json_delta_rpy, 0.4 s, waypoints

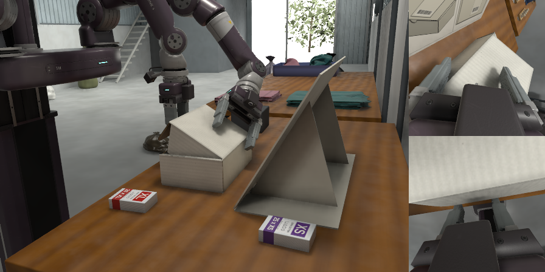R 391 53 96, 0 0 -100, 0 -100 0, 54. L 555 34 96, 3 -82 -57, -62 -47 63, 94. Base. Camera 833 -776 330, -39 88 -27, 92 39 -4

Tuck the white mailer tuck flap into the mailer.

{"right": {"position": {"x": 9.0, "y": 0.7, "z": 0.5}, "rotation": {"roll": 0.0, "pitch": -0.2, "yaw": -0.2}}, "left": {"position": {"x": -0.8, "y": 0.0, "z": -0.1}, "rotation": {"roll": 0.0, "pitch": 0.2, "yaw": 0.2}}}
